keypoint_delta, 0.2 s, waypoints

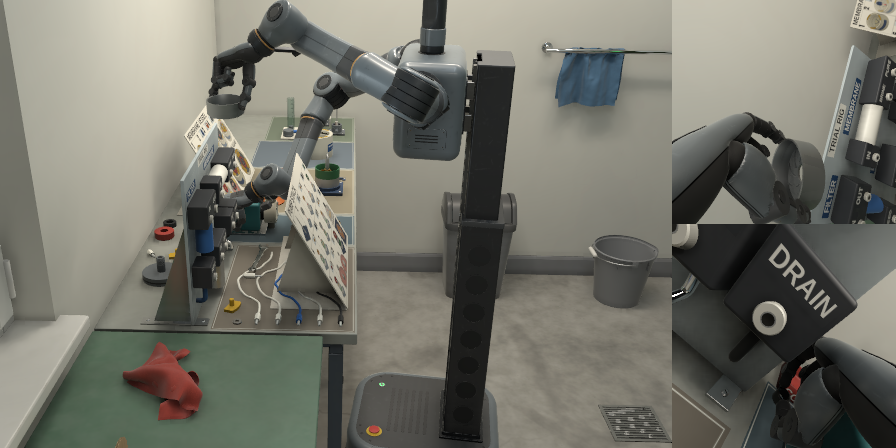R -318 913 1980, -27 96 10, -96 -26 -3, 6, tips 17 29 108, 25 60 109, 6 44 70, -13 40 62. L -241 433 1639, -27 90 -33, 85 7 -52, 51, tips 18 -2 124, 28 -95 125, 6 -45 63, -14 -43 56. Base. Camera 949, 1 41 91, 100 -1 0

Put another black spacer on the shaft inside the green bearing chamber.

R499478503497500492509504492t501508497i500493496m500500497r500500497 L500499500488499509514501493t503476499i498522500m500500500r500500500 B500500500
